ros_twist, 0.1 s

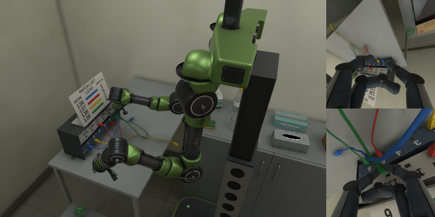R 668 -88 1046, 51 -6 -86, 39 90 18, 0, tips 0 -10 145, 12 13 144, -12 -22 97. L 431 344 1137, 35 -50 -79, 57 78 -24, 5, tips 0 21 146, 12 -23 146, -12 22 97. Base. Camera -89 918 1998, 31 -74 -60, -92 -39 0

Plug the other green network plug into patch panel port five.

right_twist: {linear: {x: 0.029, y: 0.002, z: -0.001}, angular: {x: 0.00, y: 0.00, z: 0.00}}
right_gripper: {position: 0.000}
right_thumb: {thumb_x: 0.000, thumb_y: 0.000, thumb_z: 0.000}
right_index: {index_x: 0.000, index_y: 0.000, index_z: 0.000}
right_middle: {middle_x: 0.000, middle_y: 0.000, middle_z: 0.000}
left_twist: {linear: {x: 0.000, y: 0.000, z: 0.000}, angular: {x: 0.00, y: 0.00, z: 0.00}}
left_gripper: {position: 0.004}
left_thumb: {thumb_x: 0.000, thumb_y: 0.000, thumb_z: 0.000}
left_index: {index_x: 0.000, index_y: 0.000, index_z: 0.000}
left_middle: {middle_x: 0.000, middle_y: 0.000, middle_z: 0.000}
cmd_vel: {linear: {x: 0.000, y: 0.000}, angular: {z: 0.00}}
